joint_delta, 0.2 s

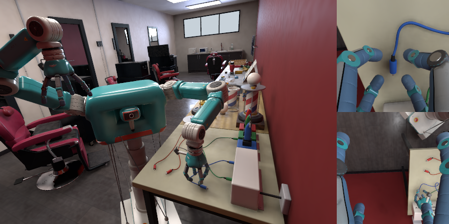R joints 125 63 -70 91 129 -115 -24, 365 -205 438, 0 0 -100, 0 100 0, 126, tips 0 -73 123, 72 0 123, 0 72 123, -72 0 123. L joints 88 50 -89 90 94 -75 52, 511 209 50, 2 3 -100, -100 9 -2, 40, tips 0 27 124, 27 0 123, 0 -27 123, -26 0 123. Torso joints 399. Base. Camera 1017 -28 574, -90 25 -37, 30 95 -9

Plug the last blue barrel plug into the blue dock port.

L499500500500498502500499t500498500i498500500m500502500r502500500 B500500500
